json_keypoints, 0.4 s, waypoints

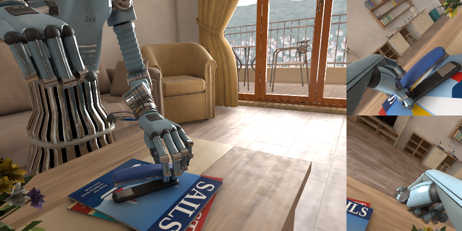R 549 -268 692, 2 14 -99, 100 -9 1, 0, tips 43 103 99, 17 70 62, 5 62 69, -10 58 62, -22 58 57. L 559 -88 478, 22 -11 -97, -87 44 -24, 38, tips 16 -64 127, 26 -118 128, 7 -119 128, -11 -111 124, -28 -117 106. Camera 890 -458 747, -60 75 -27, 79 61 -6
{"right": {"points": [547.2, -284.8, 810.8, 539.5, -267.0, 691.9, 559.4, -268.9, 692.1], "thumb": [42.8, 102.8, 98.9], "index": [17.1, 70.0, 61.6], "middle": [5.4, 62.4, 69.4], "ring": [-9.5, 57.7, 62.2], "little": [-21.7, 57.7, 56.8]}, "left": {"points": [533.5, -75.3, 594.3, 534.2, -75.7, 470.9, 584.4, -100.9, 484.9], "thumb": [16.5, -64.2, 126.9], "index": [25.8, -118.5, 127.9], "middle": [6.7, -118.6, 127.9], "ring": [-11.4, -110.8, 123.5], "little": [-28.0, -116.8, 106.4]}}

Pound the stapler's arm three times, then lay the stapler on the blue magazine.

{"right": {"points": [547.3, -284.5, 810.8, 539.7, -266.7, 692.0, 559.6, -268.6, 692.1], "thumb": [42.5, 102.8, 98.1], "index": [16.3, 69.9, 62.4], "middle": [5.2, 63.1, 68.5], "ring": [-9.7, 57.8, 62.3], "little": [-21.7, 58.3, 57.3]}, "left": {"points": [534.5, -76.2, 595.9, 530.0, -73.7, 471.0, 591.0, -104.4, 488.0], "thumb": [16.1, -54.6, 127.3], "index": [25.0, -123.6, 127.5], "middle": [6.7, -123.3, 127.5], "ring": [-11.4, -124.6, 122.6], "little": [-28.0, -126.5, 106.3]}}
